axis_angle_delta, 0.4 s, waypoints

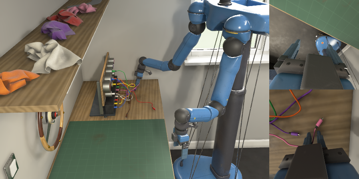R 397 -634 874, 25 -7 -97, -26 -97 0, 22. L 439 386 982, 0 0 -100, 0 -100 0, 94. Base. Camera 927 1391 1958, -21 -85 -48, -97 26 -3

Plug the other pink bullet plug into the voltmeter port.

right position: 0.0 0.0 2.9; rotation: -0.39 -0.61 0.69 0.1
left position: 0.0 0.0 0.0
